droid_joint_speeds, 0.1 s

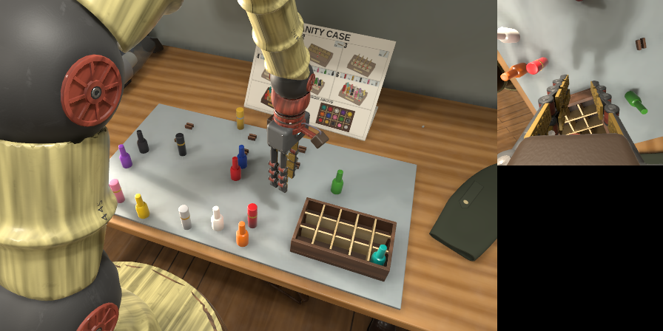R joints 3 23 36 92 -1 29 -80, 571 -34 132, 0 -1 -100, 98 -22 0, 36. Torso joints 315. Base. Camera -22 -247 820, 61 32 -72, 45 -89 -1

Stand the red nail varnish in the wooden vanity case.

[-0.42, 0.13, -0.07, -0.19, 0.03, 0.14, 0.70, 0.72, 0.000, 0.000, 0.000, 0.00]
